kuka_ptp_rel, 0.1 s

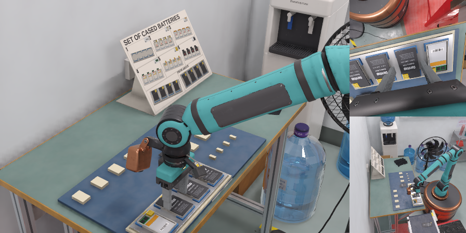R joints -20 -6 125 0 60 20, 515 165 62, 0 1 -100, 1 100 1, 65. Camera 34 904 863, 47 -71 -53, -84 -55 0

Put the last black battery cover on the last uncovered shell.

PTP_REL {A1 2.34, A2 0.62, A3 -0.69, A4 0.00, A5 0.09, A6 -2.34}
GRIP(68.0)
